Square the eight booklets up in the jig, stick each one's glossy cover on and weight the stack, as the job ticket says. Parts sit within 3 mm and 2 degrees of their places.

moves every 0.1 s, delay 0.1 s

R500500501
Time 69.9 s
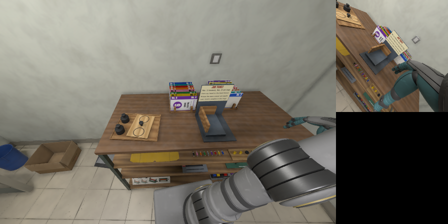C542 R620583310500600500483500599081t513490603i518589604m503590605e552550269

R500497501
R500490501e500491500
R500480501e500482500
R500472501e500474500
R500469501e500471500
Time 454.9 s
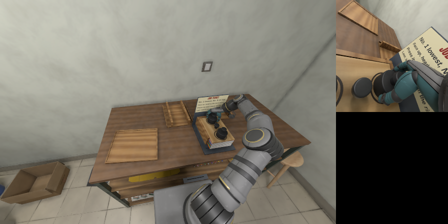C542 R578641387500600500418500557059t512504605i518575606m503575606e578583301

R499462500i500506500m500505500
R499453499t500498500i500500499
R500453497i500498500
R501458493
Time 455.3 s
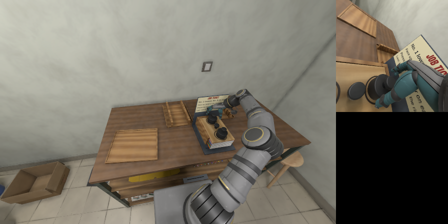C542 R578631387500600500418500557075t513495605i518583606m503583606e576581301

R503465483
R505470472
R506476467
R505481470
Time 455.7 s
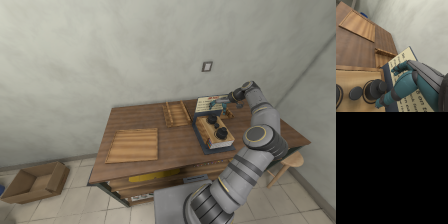C543 R578621382500600500418500558075t512495605i518583606m503583606e573578297

R503489480
R501494490
R500498496
hold
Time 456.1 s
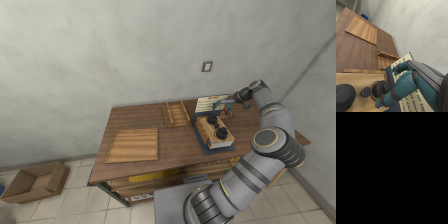C542 R580614375500600500418500557075t512495605i518583606m503583606e574570290

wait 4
R500500501
hold
hold
R500500501
hold
hold
R499502491500501500500
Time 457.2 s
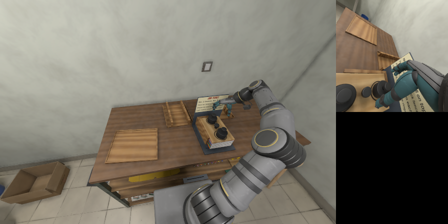C542 R580614375500600500418500557075t512495605i518583606m503583606e574570290

R498505480500503500500
R495509464500505500500
R493513452500506500500
R492517450500506500500
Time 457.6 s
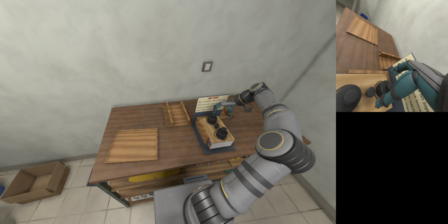C542 R580615370500600500419500559075t512496605i518583606m503583606e573567285

R493521456499505500500e481480464
R495526470
R497531482499502501500
R499537492
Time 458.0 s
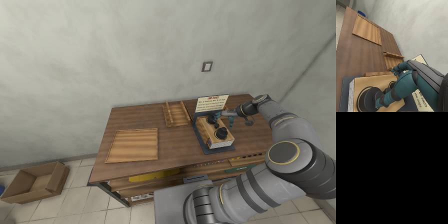C541 R581618357501600500424500565075t512496605i518583606m503583606e569556274

R499540497
R499542499
R500541500
R499533502
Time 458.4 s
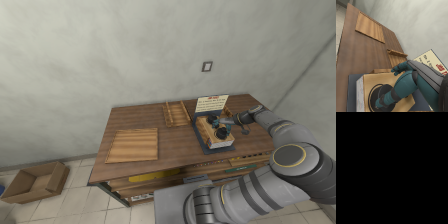C542 R577633354500600500424500565075t512496605i518583606m503583606e570561272

R499523504
R499513506
R499506506
R499502505
